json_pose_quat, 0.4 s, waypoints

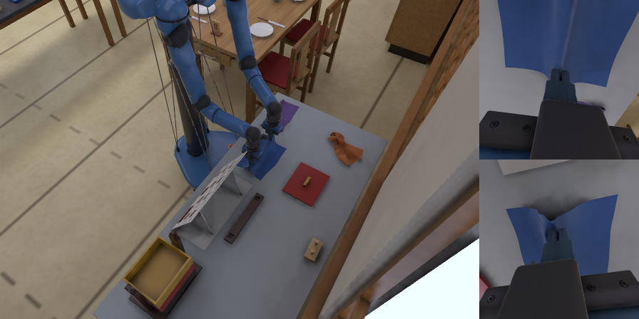R 499 -240 62, 0 0 -100, -100 -1 0, 2. L 497 -44 60, 0 0 -100, -100 -1 0, 2. Base. Camera 1023 -1120 1531, -33 48 -82, 83 56 0
{"right": {"position": [0.499, -0.240, 0.062], "rotation": [0.001, -0.712, 0.702, -0.002], "gripper": 0.002}, "left": {"position": [0.497, -0.044, 0.060], "rotation": [0.001, 0.710, -0.704, 0.002], "gripper": 0.002}, "base": [0.000, 0.000, 0.000]}

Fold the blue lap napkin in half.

{"right": {"position": [0.511, -0.237, 0.096], "rotation": [0.003, -0.713, 0.701, 0.000], "gripper": 0.000}, "left": {"position": [0.509, -0.041, 0.095], "rotation": [-0.001, 0.710, -0.704, 0.002], "gripper": 0.000}}
